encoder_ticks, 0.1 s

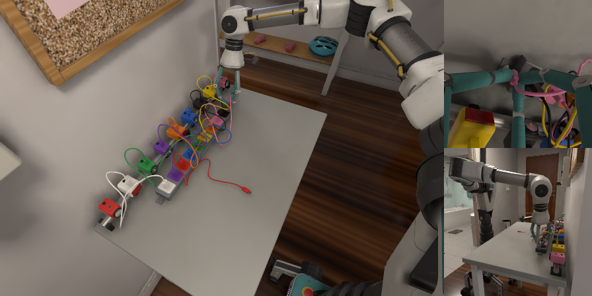R joints 110 60 -115 79 117 -76 -76, 618 -429 48, -3 30 -95, 2 95 30, 1, tips 0 -13 197, 3 3 195, -3 3 195. Torso joints 281. Base. Camera 277 201 681, 32 -53 -79, -88 -47 -4
3299,2729,741,2950,3376,1178,1183,1,0,-13,197,3,3,195,-3,3,195,281,0,0,2048

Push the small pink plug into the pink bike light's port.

3303,2730,744,2944,3378,1168,1179,32,0,15,185,-24,-13,179,24,-13,179,281,0,0,2048
